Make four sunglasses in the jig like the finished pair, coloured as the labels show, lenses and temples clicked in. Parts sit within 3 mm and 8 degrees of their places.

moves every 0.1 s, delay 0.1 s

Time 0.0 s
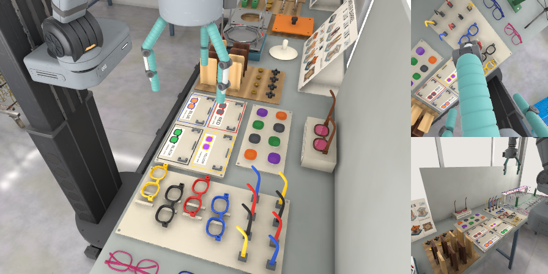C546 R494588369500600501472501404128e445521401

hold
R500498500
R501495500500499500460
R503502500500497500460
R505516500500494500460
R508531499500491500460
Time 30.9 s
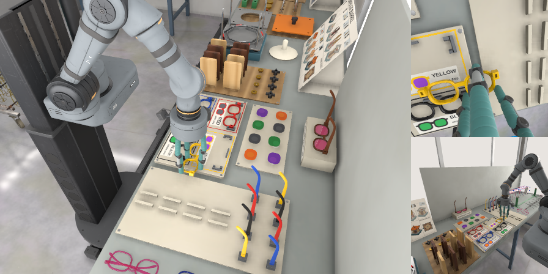C546 R489683399498600497525498403055e453565407

R536504522502501498500
R526503516e515509507
R516501509e507507504
R508500505
R504500502
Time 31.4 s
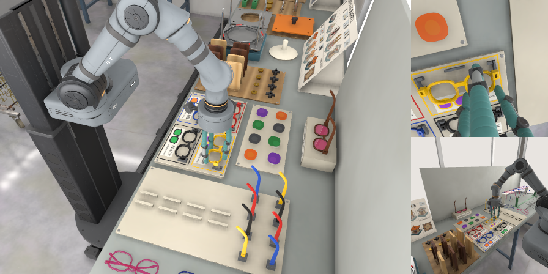C546 R506685410499600500524500403055e464570412

hold
hold
R499500500
hold
R500501500
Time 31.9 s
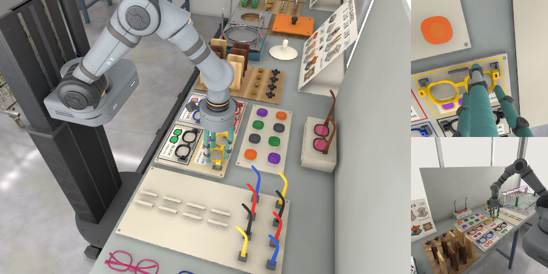C546 R507685410500600500524500403055e465570412

R500504500500501500500
R500508500
R500509500
R500508500
R500506500
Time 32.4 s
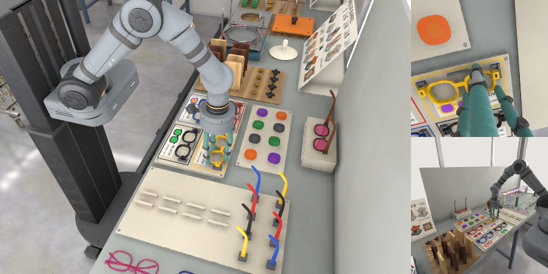C546 R507688410500600500523500403055e466572412

hold
hold
hold
R500501500500501500510
R500501500500501500508
hold
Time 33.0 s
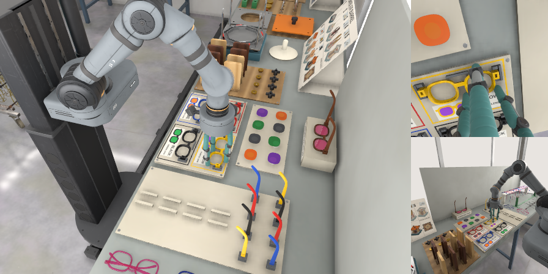C546 R507689410500600500523500403055e467572412

hold
R500496501
R501489501
R505484500
R514482499
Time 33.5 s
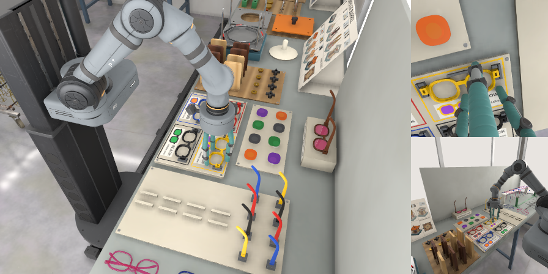C546 R507687410500600500522500403063e466571412

R526486499500499500494
R539495500
R547502500
R550504500
R550504500
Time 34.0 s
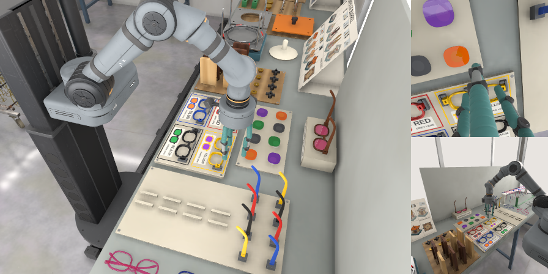C546 R524682410499600500523500403057e475575413

R549503500500499499500
R546502499
R541502499
R531502500
R520501500
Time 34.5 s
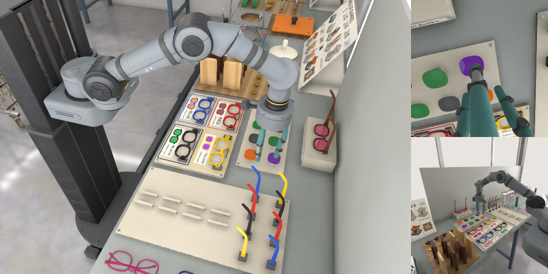C546 R549683410499600501524501403057e495589416

R510500499
R504500499499500499500
hold
hold
hold
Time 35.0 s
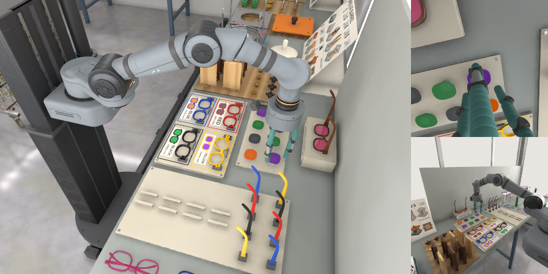C546 R555684410500600500524500403057e499594417

R500505500500501500500
R500509500500502500500
R501509500500502500500
R501507500
R500505500500501500500
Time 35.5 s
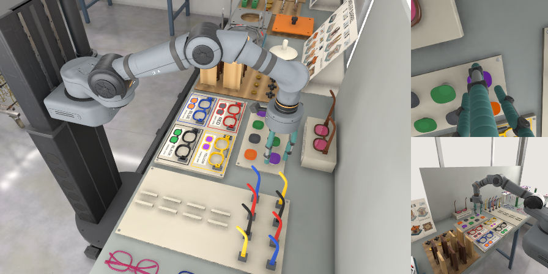C546 R555687410500600500522500402057e499595417

R499504500
R500502500
hold
R500500500500500500486
hold
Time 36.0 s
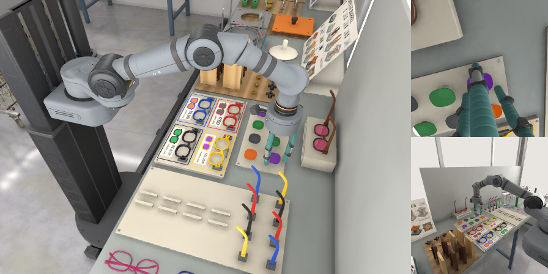C546 R555688410500600500521500402057e500596417

hold
hold
hold
hold
R500499500
R496494501
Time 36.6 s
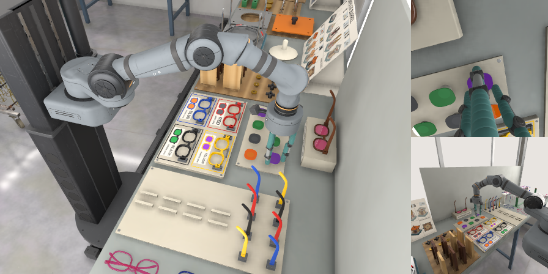C546 R555688410500600500521500402045e500596417

R489488502
R474484503
R460485503e466469494
R452492501501499500500
R448500499
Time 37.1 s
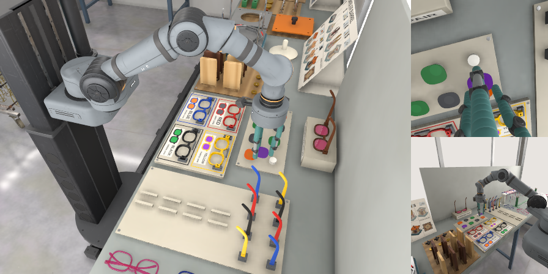C546 R542682412500600499521499402045e490585416

R448503499
R448503499500499501500
R453503499
R459503499
R472502499
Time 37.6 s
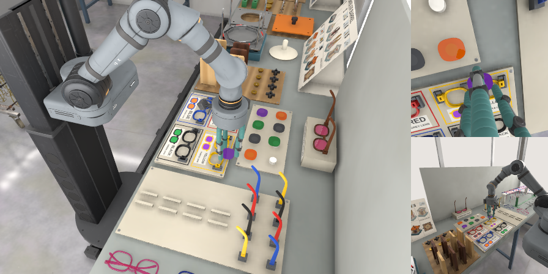C546 R514683411501600499523499403045e470572413

R483501500
R491501500
R495501500
hold
hold
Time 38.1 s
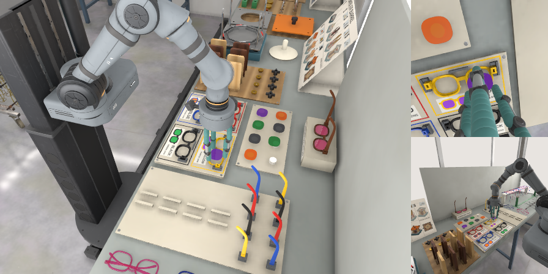C546 R507684410500600500523500403045e464569412

hold
R501504500
R501508500500499500500
R501509500
R500507500
R500505500
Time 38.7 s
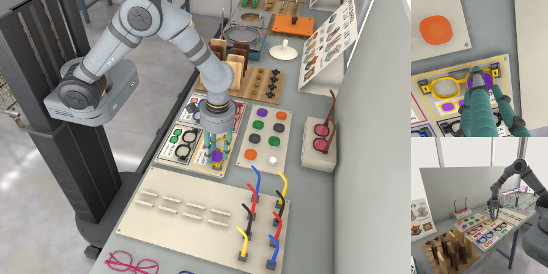C546 R507687410500600500524500403045e466571412

R500503500500500500505
hold
hold
hold
R500500500500500500464
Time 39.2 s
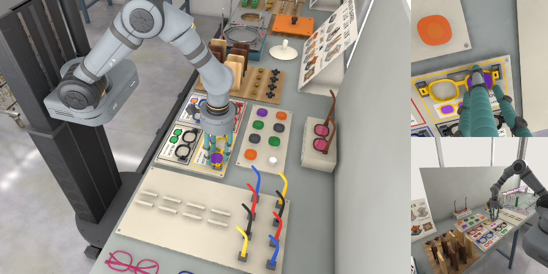C546 R507688410500600500524500403050e467572412

hold
R499500499
R499500499500500500465
hold
hold
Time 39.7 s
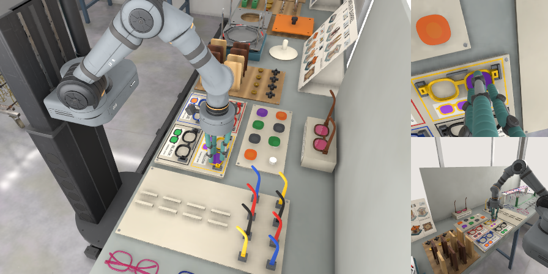C546 R507688410500600500524500403023e466572412

hold
hold
hold
hold
R500504500
R500508500
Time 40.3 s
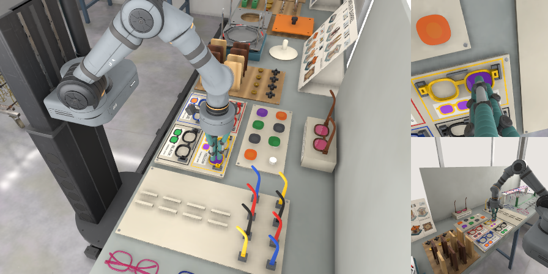C546 R507688410500600500524500403009e466572412

R500509500
R501511500
hold
hold
R501498500
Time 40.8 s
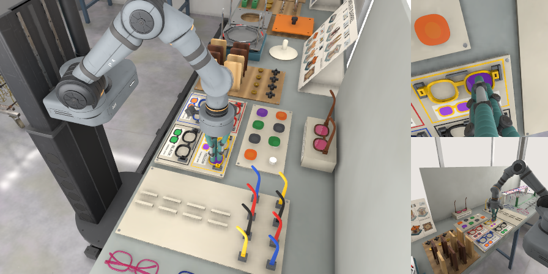C546 R507689410500600500524500403009e467572412

R504487501
R514481502
R525484504500501500540
R539493505500502500540
R547501506500502500540
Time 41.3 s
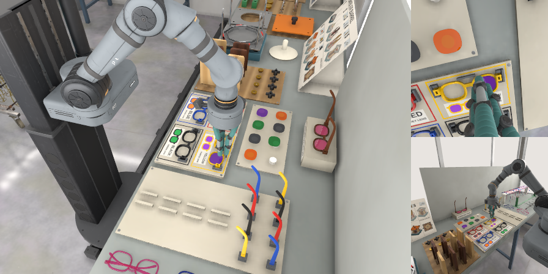C546 R515682411500600500523500403011e468571413

R545503506500501500540
R537502506499501499535
R525501504
R516501502
hold
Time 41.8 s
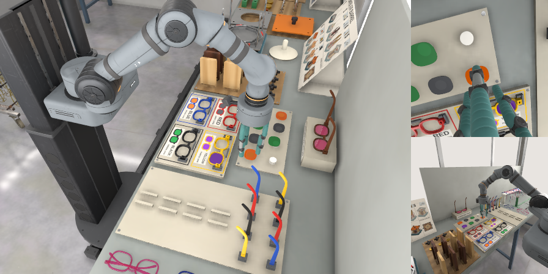C546 R535683414499600500521500402053e484580416

R502500500
hold
hold
R500505500
R500509499500499500500
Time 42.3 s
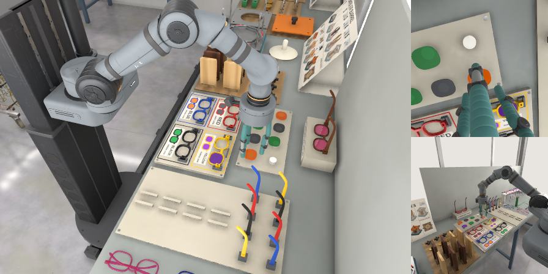C546 R536684414500600500521500402057e485580417

R500510500500498500500
R500508500501498500500
R500505500
R500503499
R500502500
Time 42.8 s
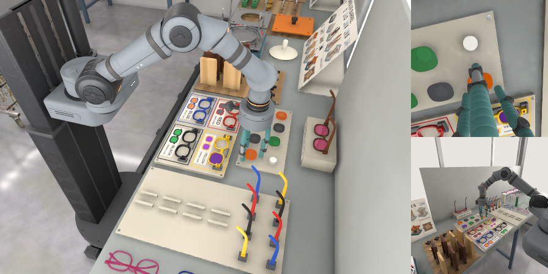C546 R536688414500600501523501403057e486583416

hold
hold
R500500500500500500486
hold
hold
hold
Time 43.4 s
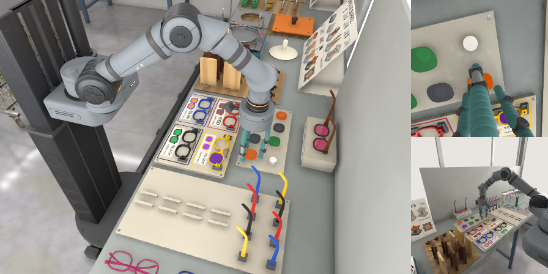C546 R536688414500600501523501403053e486583416

hold
hold
R500499500
R496494501
R491488504
R482483513e481484505
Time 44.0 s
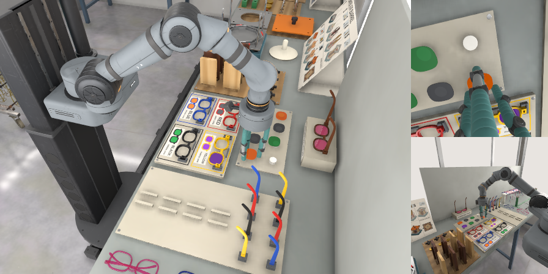C546 R535687415500600501523501403045e485582416

R474483523e475482509
R469490532
R468498537
R468502540
R468503541
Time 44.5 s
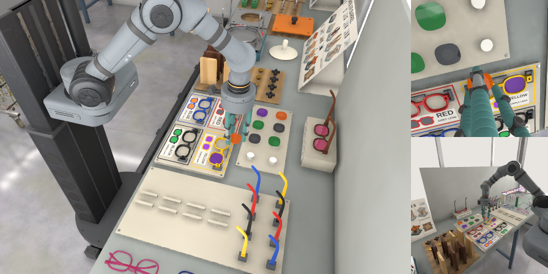C546 R521681428501600500523500403045e474573422

R468503540
R469503540
R469503539
R469503538
R473502534
